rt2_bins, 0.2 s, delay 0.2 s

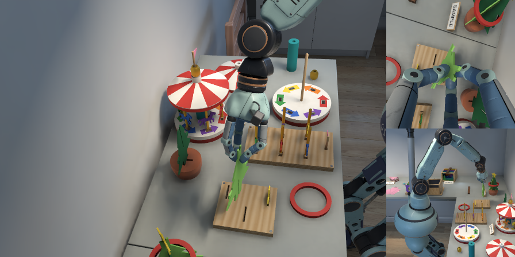R 516 134 230, 27 42 -87, 84 -54 1, 0, tips 0 -9 145, 6 4 144, -6 5 144. Base. Camera 591 633 832, 2 -71 -71, -99 10 -12

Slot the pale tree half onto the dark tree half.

0 136 117 142 128 130 100 255 128 128 128 128 128 128 128 128 128 128 128 128
